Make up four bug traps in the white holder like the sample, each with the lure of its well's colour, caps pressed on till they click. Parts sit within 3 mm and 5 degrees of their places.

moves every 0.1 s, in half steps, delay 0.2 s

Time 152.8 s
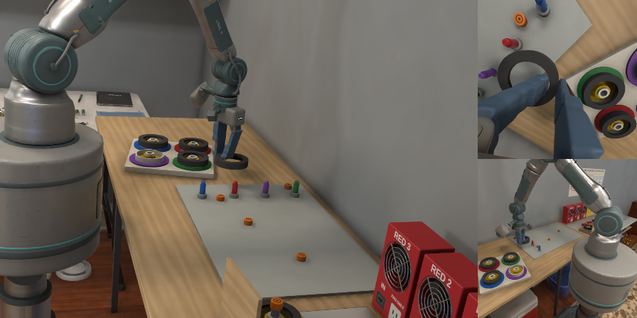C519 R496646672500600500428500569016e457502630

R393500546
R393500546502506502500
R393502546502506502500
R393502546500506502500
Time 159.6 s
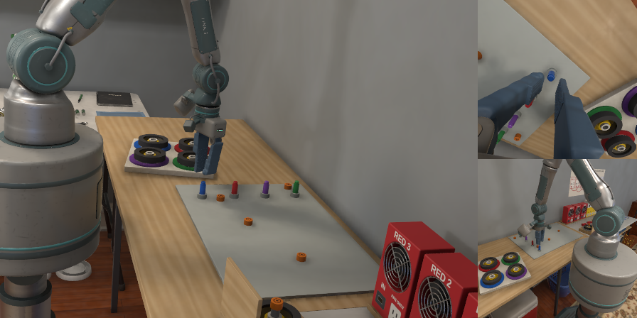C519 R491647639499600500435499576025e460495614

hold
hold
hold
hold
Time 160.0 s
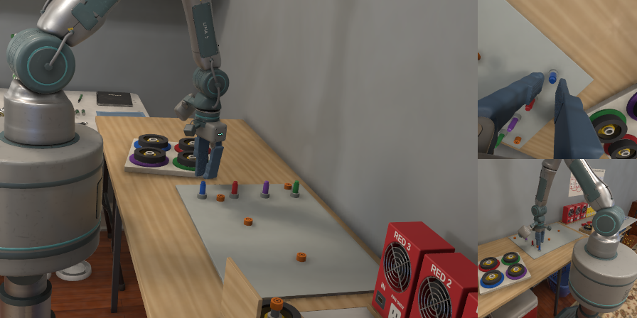C519 R491648639500600500435500576025e461496615

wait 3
R497514496
R497528496
R499538496
R501538496
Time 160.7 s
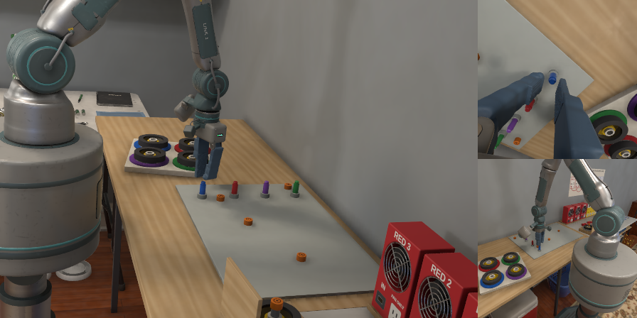C519 R490650639500600500435500576025e462497616

R501532494
R503526493
R503516495
R501510496
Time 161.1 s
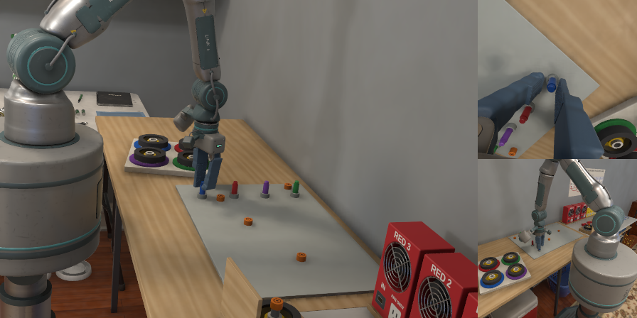C519 R491657638500600500435500576025e466502618

R499504496
hold
R499502496502500500475
hold
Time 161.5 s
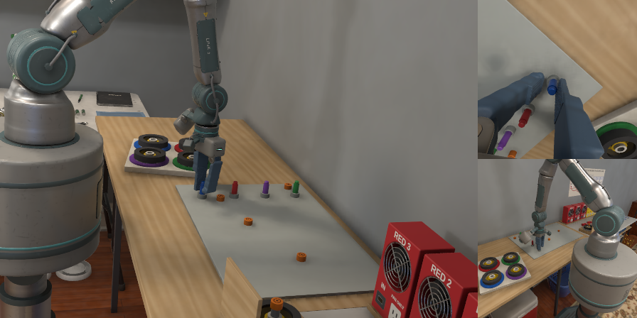C519 R491658638500600500435500576025e467503618

hold
hold
hold
hold
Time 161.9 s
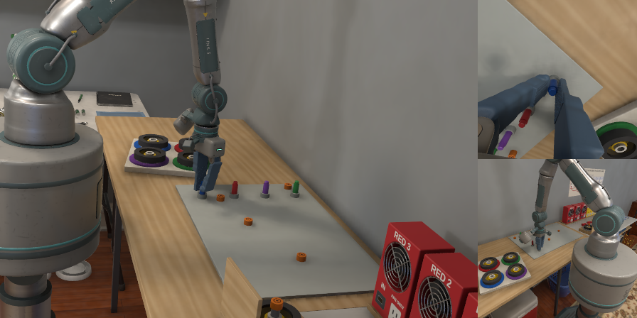C519 R491658638500600500435500576014e467503618

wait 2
R499484496
R498466498
R496450501
R491446508
R479450537
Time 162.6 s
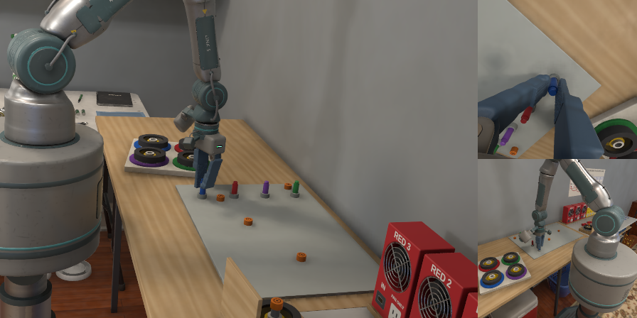C519 R491654638501600500435500576014e463498616

R463458569
R449474592
R445488601500500502500
R444498603
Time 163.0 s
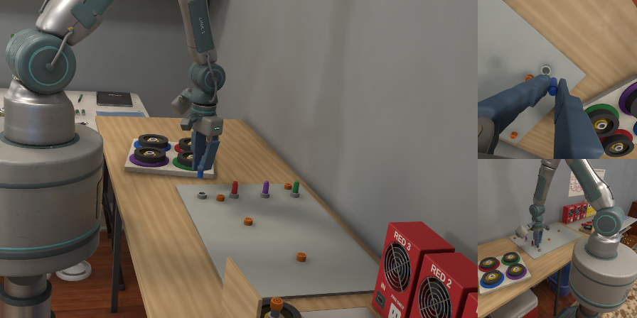C519 R486644648501600500435501576014e453493620

R444500603
R442500604
R442502604
R444502605
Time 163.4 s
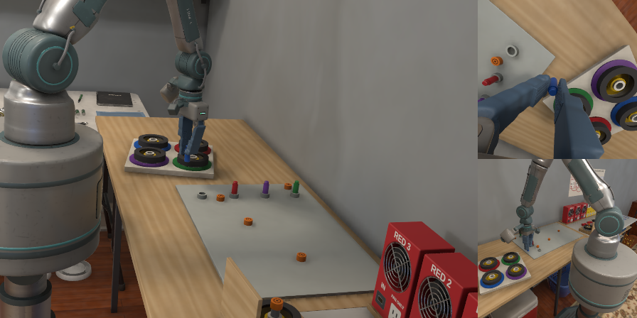C519 R475643669500600499435501576014e445494631

R444502605
R444500605
R442500604
R442502604
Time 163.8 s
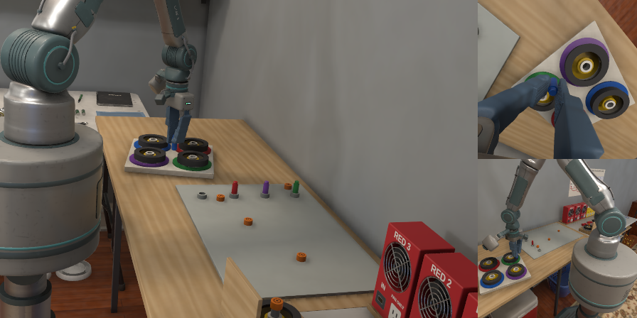C519 R462643693500600499436501576014e437498642

R444502603
R448504596
R456506583
R470512553
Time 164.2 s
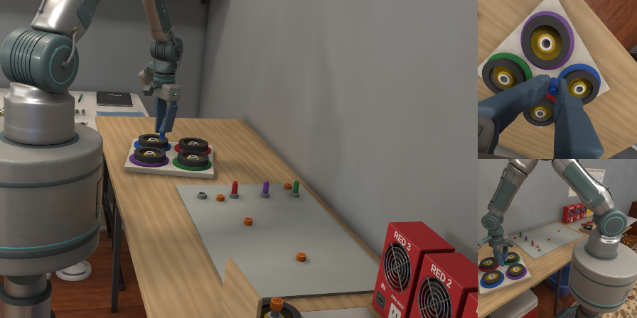C519 R452643712500600499435501576014e430504652

R485514526
hold
R500504498
hold
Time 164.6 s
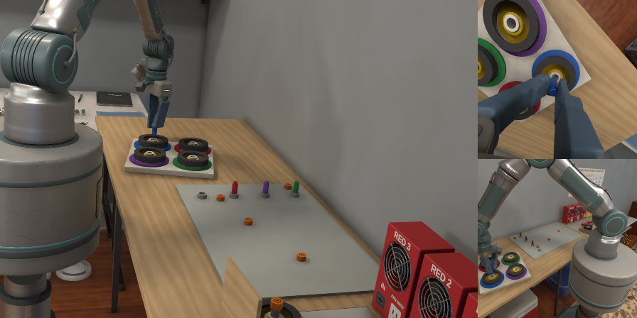C519 R447645722500600499435501576014e427508656

hold
hold
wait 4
R497506495
R497512495
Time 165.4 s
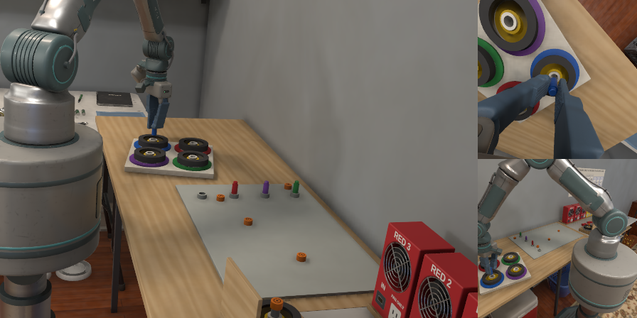C519 R447645722500600500435500576014e428508656

R497516495
R497514496
R497512496
R499512496
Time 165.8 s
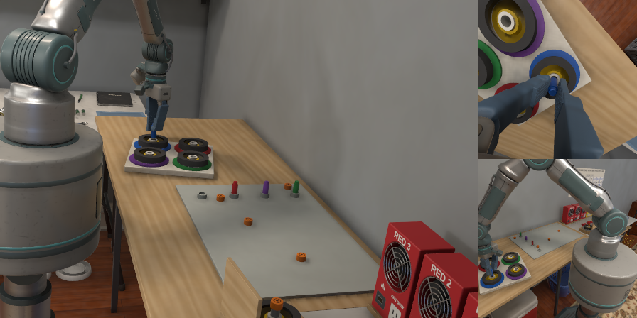C519 R446648721500600500435500576014e428509657

R499510496
R499508496
R499504496
hold
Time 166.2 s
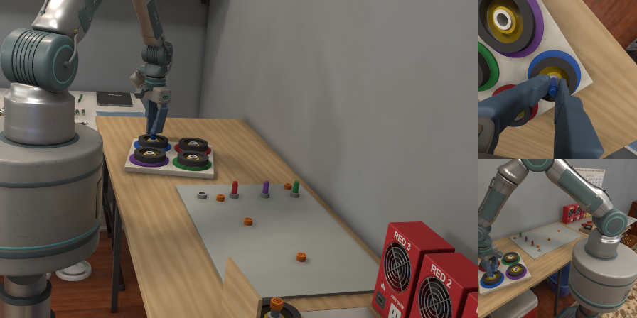C519 R446650721500600500435500576014e428510658

hold
R499508496
R499516496
R499518496
R499514496
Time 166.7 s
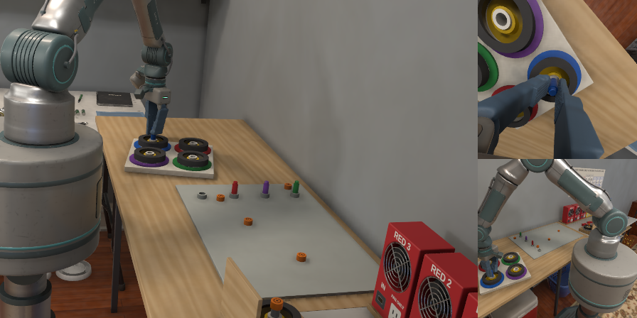C519 R446652721500600500435500576014e428511658

R499508496
hold
hold
hold
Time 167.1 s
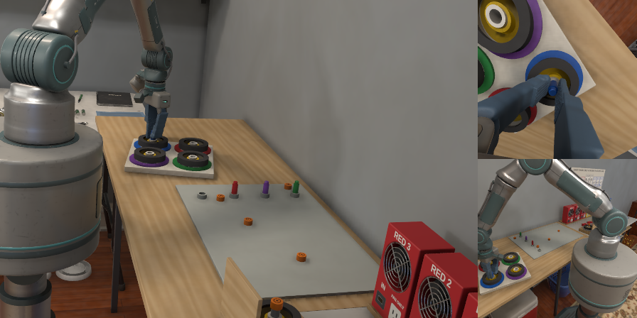C519 R446653721500600500435500576014e428512659

R498500498500500500510
R496500501
hold
hold
hold
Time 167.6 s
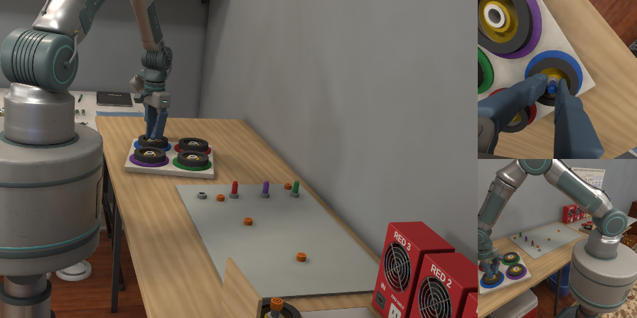C519 R446653722500600500435500576024e428513659

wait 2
R499478496
R499454496
R501438496
R506444489
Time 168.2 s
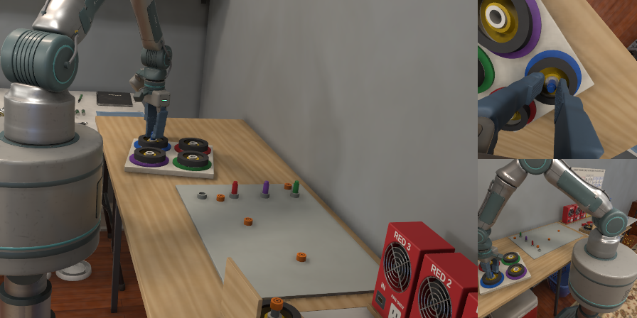C519 R446649722500600500435500576024e428510657

R528454466
R549464439
R567478417
R575488409
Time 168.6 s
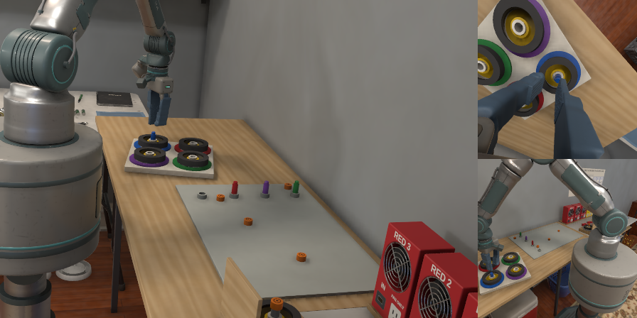C519 R451639716500600500435500576024e429502650

R577498407
R577500407
R576502405
R576502405
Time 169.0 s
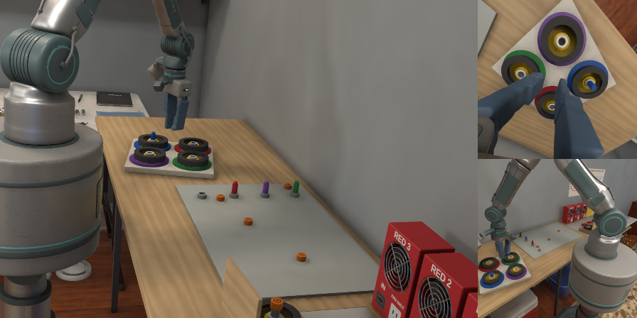C519 R468638696500600500435500576024e437497641

R576502405
R577500407
R579500406
R579500406
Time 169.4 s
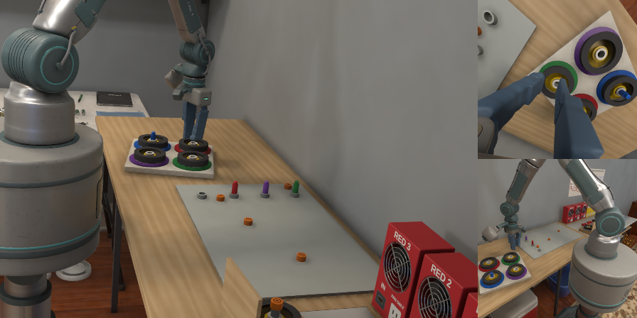C519 R484638678500600500435499576024e447495632

R576502405
R576504405
R576510405
R575518409
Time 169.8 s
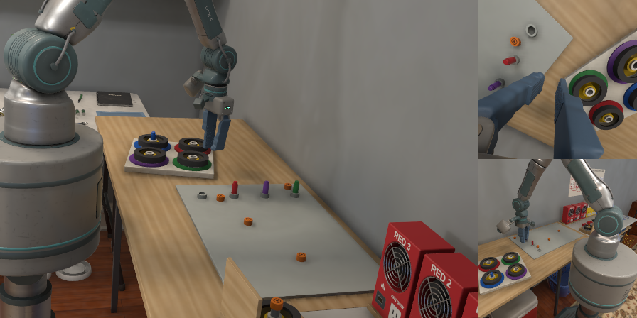C519 R499638660500600501435499576024e455495622

R562536424
R547550441
R524548467
R509532486
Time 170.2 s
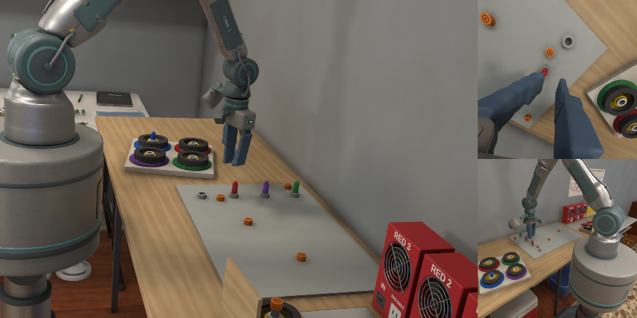C519 R511645646499600500435499576024e466500615

R502514498
hold
hold
R499502496
